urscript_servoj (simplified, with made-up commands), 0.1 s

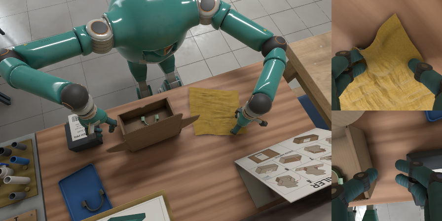R joints 118 104 -65 121 -74 89 -36, 455 -323 913, 18 4 -98, -12 -99 -6, 24, tips 0 -21 146, 12 20 147, -12 20 147. L joints 102 63 -55 91 -93 100 0, 575 214 797, -1 0 -100, 64 -77 -1, 60, tips 0 39 146, 12 -38 147, -12 -38 147. Torso joints 304. Base. Camera 715 -180 1646, -33 13 -93, 33 94 1
right: servoj([2.0529, 1.8182, -1.1293, 2.1204, -1.2945, 1.5528, -0.6204])
right: rq_move(206)
right: set_thumb([0.000, -0.021, 0.146])
right: set_index([0.012, 0.020, 0.147])
right: set_middle([-0.012, 0.020, 0.147])
left: servoj([1.7871, 1.1007, -0.9622, 1.5843, -1.6316, 1.7455, -0.0056])
left: rq_move(134)
left: set_thumb([0.000, 0.039, 0.146])
left: set_index([0.012, -0.038, 0.147])
left: set_middle([-0.012, -0.038, 0.147])
set_torso([0.304])
set_base([0.000, 0.000, 0.0000])

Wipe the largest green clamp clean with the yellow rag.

right: servoj([2.0225, 1.8203, -1.1414, 2.0423, -1.3224, 1.5366, -0.5503])
right: rq_move(207)
left: servoj([1.7624, 1.1063, -0.9636, 1.5870, -1.6391, 1.7166, -0.0154])
left: rq_move(128)
left: set_index([0.012, -0.039, 0.148])
left: set_middle([-0.012, -0.042, 0.148])
set_base([0.000, 0.000, 0.0001])
